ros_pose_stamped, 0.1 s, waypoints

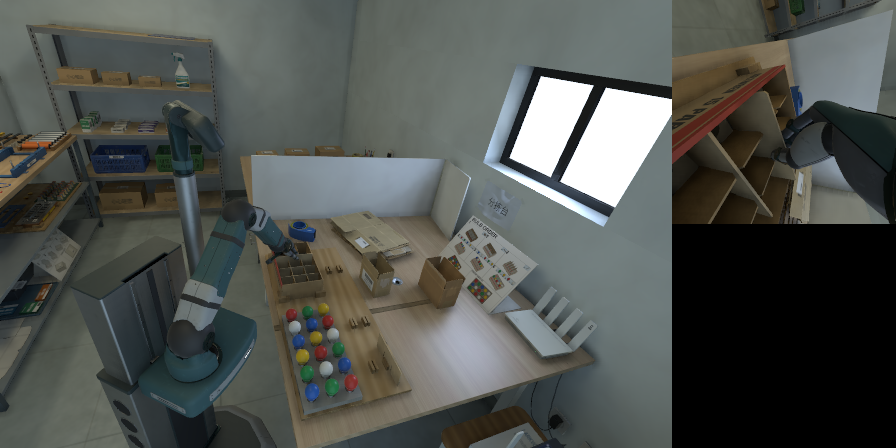R 36 662 854, 42 39 -82, -63 77 5, 0, tips 15 40 125, 24 53 125, 7 53 125. Base. Camera 561 -433 1761, -26 82 -51, 93 36 10
pose: {position: {x: 0.0359, y: 0.6625, z: 0.8541}, orientation: {x: -0.314, y: 0.900, z: 0.122, w: 0.276}}
gripper: {position: 0.0000}
thumb: {thumb_x: 0.0154, thumb_y: 0.0396, thumb_z: 0.1245}
index: {index_x: 0.0240, index_y: 0.0527, index_z: 0.1254}
middle: {middle_x: 0.0071, middle_y: 0.0530, middle_z: 0.1254}
base: {forward: 0.0000, left: 0.0000, turn_left: 0.000}

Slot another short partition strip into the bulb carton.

pose: {position: {x: 0.0350, y: 0.6632, z: 0.8539}, orientation: {x: -0.314, y: 0.900, z: 0.123, w: 0.275}}
thumb: {thumb_x: 0.0176, thumb_y: 0.0517, thumb_z: 0.1206}
index: {index_x: 0.0218, index_y: 0.0454, index_z: 0.1220}
middle: {middle_x: 0.0062, middle_y: 0.0466, middle_z: 0.1218}
